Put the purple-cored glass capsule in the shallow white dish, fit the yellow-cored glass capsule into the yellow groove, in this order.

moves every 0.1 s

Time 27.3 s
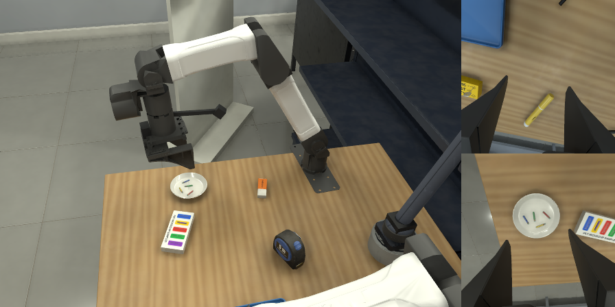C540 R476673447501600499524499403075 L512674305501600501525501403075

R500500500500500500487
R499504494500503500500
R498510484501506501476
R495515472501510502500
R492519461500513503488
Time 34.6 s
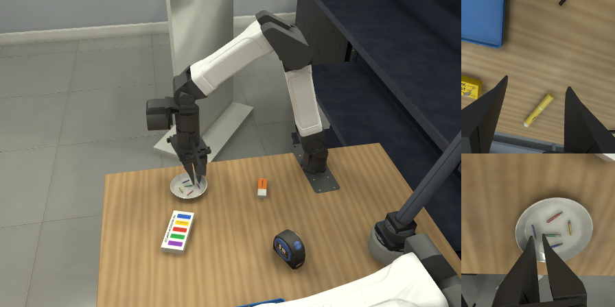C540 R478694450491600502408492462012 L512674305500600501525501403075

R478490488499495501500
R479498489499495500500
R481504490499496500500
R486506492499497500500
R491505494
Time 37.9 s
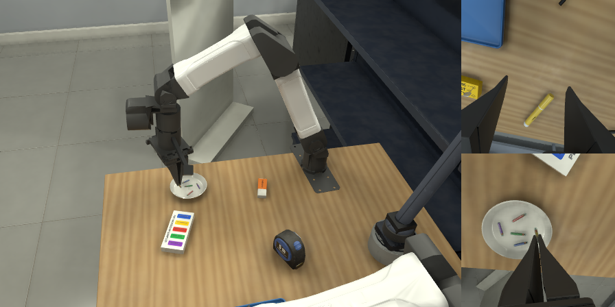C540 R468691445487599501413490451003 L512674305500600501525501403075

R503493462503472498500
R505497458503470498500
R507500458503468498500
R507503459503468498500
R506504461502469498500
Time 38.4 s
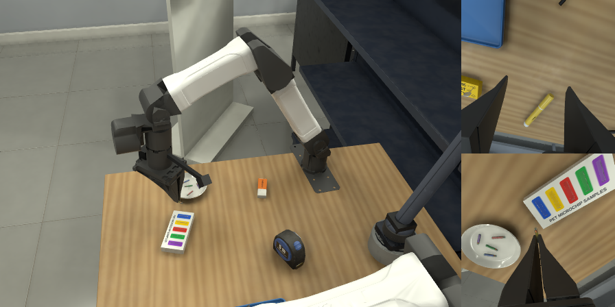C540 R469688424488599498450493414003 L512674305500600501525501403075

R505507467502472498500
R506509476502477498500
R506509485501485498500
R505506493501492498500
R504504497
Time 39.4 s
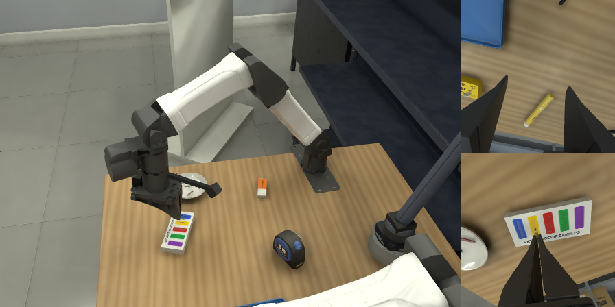C540 R471691414490599497479495402003 L512674305500600501525501403075

R502512501502500497500
R503515501502500496500
R504515500502499496500
R503513500502499496500
R502511501
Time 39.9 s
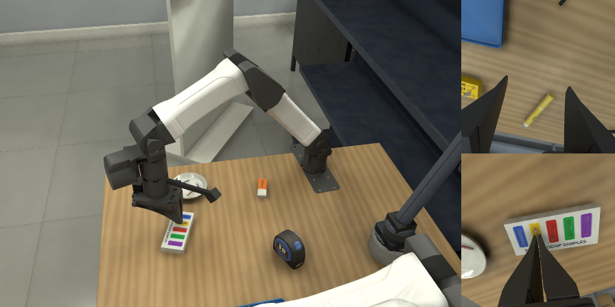C540 R472695415494600499479498402003 L512674305500600501525501403075

hold
hold
R502507500501500498507
hold
R501507500
hold
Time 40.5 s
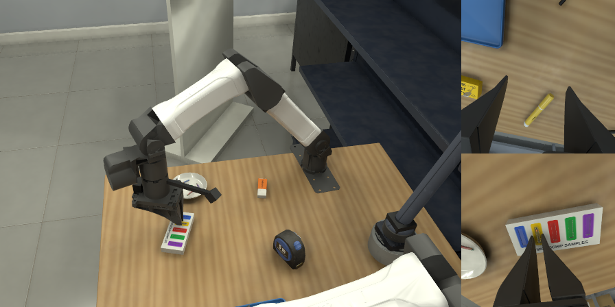C540 R472695415494600499479498402010 L512674305500600501525501403075

R501505499
R499495499499500501500
R496483498497500505506
R496476496496499507500
R497471496496499507515
R500468501496500505500
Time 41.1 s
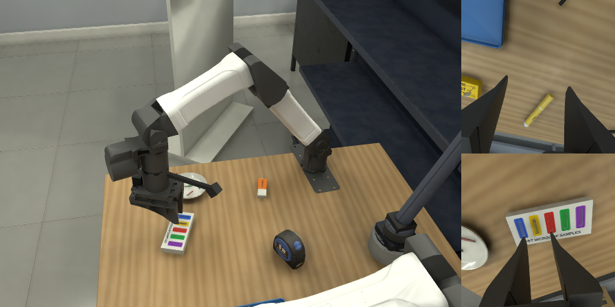C540 R471690414489599497479495402031 L512674305500600501525501403075

R505468505497500503514
R511471507499500501500
R516477511500500500515
R517481511
R515483511500500499515
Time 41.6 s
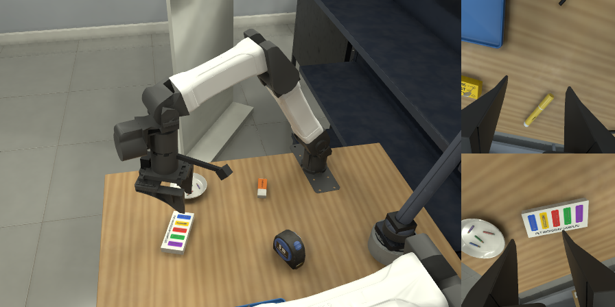C540 R476679417488599496479493402071 L512674305500600501525501403075

R511487509
R509491507
hold
hold
R504495503499499500500
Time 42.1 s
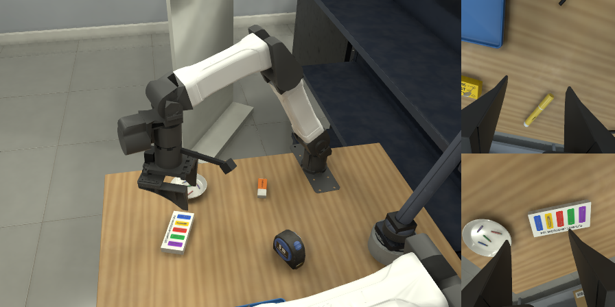C540 R478677419489599496479494403075 L512674305500600501525501403075

hold
hold
hold
hold
hold
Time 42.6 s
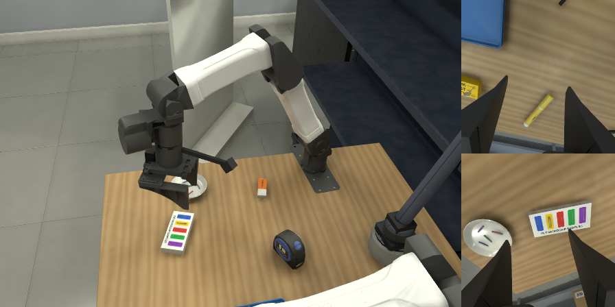C540 R478677419489599496479494402075 L512674305500600501525501403075

hold
hold
hold
hold
hold
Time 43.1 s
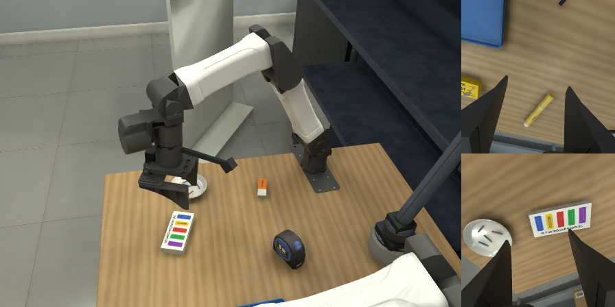C540 R478677419489599496479494402075 L512674305500600501525501403075

done
